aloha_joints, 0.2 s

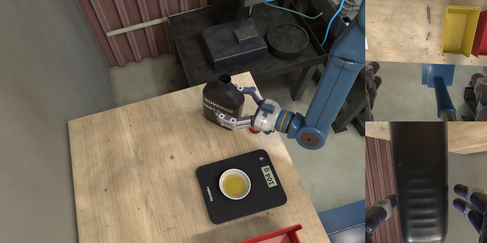R joints 120 49 115 3 86 -112, 540 -554 124, 69 -70 -17, 71 70 -1, 79, tips 0 -48 145, 12 48 146, -12 47 146. L joints 162 0 73 0 -87 90, 548 225 459, 0 0 -100, 0 -100 0, 126, tips 0 75 145, 12 -74 147, -12 -74 147. Torso joints 824. Camera 716 -167 838, -5 -46 -89, -96 26 -8
[2.824, 0.000, 1.281, 0.000, -1.526, 1.571, 1.00, 0.000, 0.075, 0.145, 0.012, -0.074, 0.147, -0.012, -0.074, 0.147, 2.095, 0.863, 2.003, 0.059, 1.502, -1.952, 0.62, 0.000, -0.048, 0.145, 0.012, 0.048, 0.146, -0.012, 0.047, 0.146, 0.824]

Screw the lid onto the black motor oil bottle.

[2.825, 0.000, 1.282, 0.000, -1.526, 1.571, 1.00, 0.000, 0.075, 0.145, 0.012, -0.074, 0.147, -0.012, -0.074, 0.147, 2.119, 0.887, 2.098, 0.051, 1.576, -1.975, 0.62, 0.000, -0.049, 0.145, 0.012, 0.048, 0.147, -0.012, 0.047, 0.146, 0.824]
